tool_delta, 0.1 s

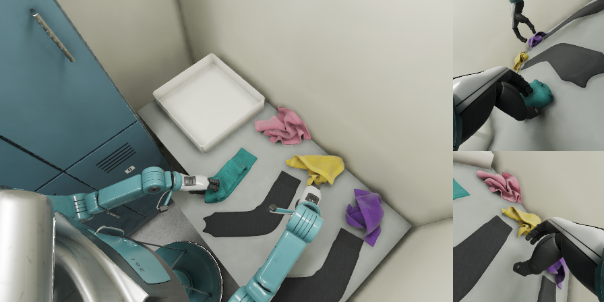R 191 841 201, 0 100 0, 58 0 82, 60, tips 15 9 124, 21 84 125, 4 84 125. L -130 917 276, 28 96 5, -95 29 -15, 35, tips 15 -22 124, 21 -72 125, 4 -72 125. Base. Camera 1744, -6 90 43, 100 7 0

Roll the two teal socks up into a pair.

R500500500500500500499t500500500i500500500m500501500 L500501502501500500501t500500500i501499500m500500500 B500500500
